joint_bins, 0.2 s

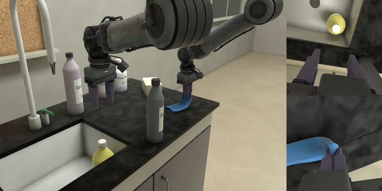R joints -19 3 5 79 5 -61 3, 251 -333 54, -3 -11 -99, -20 -97 12, 6. L joints -19 5 -19 102 14 -82 6, 296 162 179, 0 0 -100, 0 -100 0, 55. Torso joints 786. Base. Camera -273 632 503, 59 -71 -39, -77 -64 0

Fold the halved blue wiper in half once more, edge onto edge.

135 148 66 129 189 112 136 7 128 128 128 128 128 128 128 149 128 128 128 128
